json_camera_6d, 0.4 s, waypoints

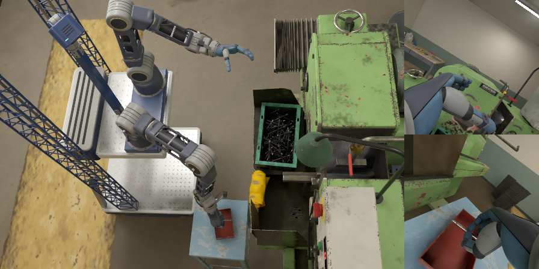R 102 423 2095, 40 34 85, 10 91 -41, 0, tips 15 29 90, 16 44 91, 6 37 57, -8 35 50. L 147 -279 1685, 47 81 -35, -86 51 3, 81, tips 13 10 103, 18 -89 104, 3 -89 105, -11 -90 102. Camera 2822, -15 -40 -91
{"right": {"position": [0.102, 0.423, 2.095], "rotation": [0.911, -0.253, -0.324, 0.105, 0.905, -0.412], "gripper": 0.000, "thumb": [0.015, 0.029, 0.090], "index": [0.016, 0.044, 0.091], "middle": [0.006, 0.037, 0.057], "ring": [-0.008, 0.035, 0.050]}, "left": {"position": [0.147, -0.279, 1.685], "rotation": [-0.203, -0.284, -0.937, -0.861, 0.507, 0.033], "gripper": 0.081, "thumb": [0.013, 0.010, 0.103], "index": [0.018, -0.089, 0.104], "middle": [0.003, -0.089, 0.105], "ring": [-0.011, -0.090, 0.102]}}

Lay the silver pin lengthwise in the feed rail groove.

{"right": {"position": [0.115, 0.351, 1.966], "rotation": [0.771, -0.217, -0.599, -0.068, 0.907, -0.416], "gripper": 0.000, "thumb": [0.015, 0.031, 0.089], "index": [0.016, 0.041, 0.090], "middle": [0.006, 0.037, 0.056], "ring": [-0.008, 0.034, 0.049]}, "left": {"position": [0.147, -0.279, 1.685], "rotation": [-0.204, -0.284, -0.937, -0.861, 0.507, 0.034], "gripper": 0.081, "thumb": [0.013, 0.010, 0.103], "index": [0.018, -0.089, 0.104], "middle": [0.003, -0.089, 0.105], "ring": [-0.011, -0.090, 0.102]}}
